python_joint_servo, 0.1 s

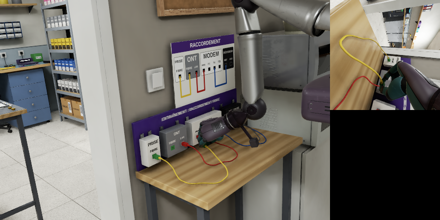R joints 1 69 4 117 -18 -62 -68, 530 64 87, 68 -29 -67, 40 92 0, 2, tips 15 34 124, 17 57 125, 6 45 63, -10 43 56, -22 42 51. Torso joints 843. Base. Camera -172 893 522, 71 -65 -26, -69 -72 -8
arm.servo_j([0.024, 1.204, 0.074, 2.039, -0.320, -1.083, -1.188])
arm.gripper.move(0.002)
arm.move_thumb(0.015, 0.034, 0.124)
arm.move_index(0.017, 0.057, 0.125)
arm.move_middle(0.006, 0.045, 0.063)
arm.move_ring(-0.010, 0.043, 0.056)
arm.move_little(-0.022, 0.042, 0.051)
torso.move(0.843)
base.move(0.000, 0.000, 0.000)

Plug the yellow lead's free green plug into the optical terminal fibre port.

arm.servo_j([0.059, 1.189, 0.061, 1.857, -0.755, -0.903, -1.035])
arm.gripper.move(0.000)
arm.move_thumb(0.017, 0.050, 0.118)
arm.move_index(0.019, 0.042, 0.119)
arm.move_little(-0.021, 0.042, 0.051)
